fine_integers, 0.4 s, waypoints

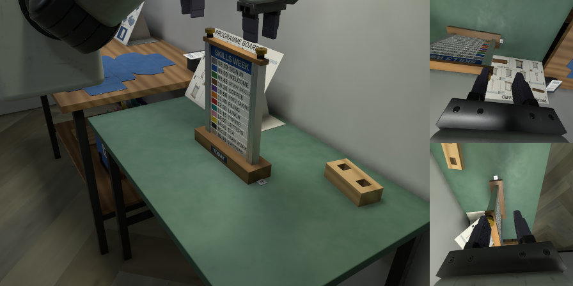R 439 -154 1133, 1 0 -100, -100 -7 -1, 45. L 440 154 1132, 1 0 -100, 3 100 0, 45. Camera -94 -813 1337, 46 73 -50, 85 -53 1
43879,-15378,113322,-22965,21359,-59,4537,43970,15371,113207,545,31341,50,4535

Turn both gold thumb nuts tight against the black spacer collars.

39267,-19858,113382,-28126,14022,-79,4537,39406,19877,113306,-8355,30262,47,4535
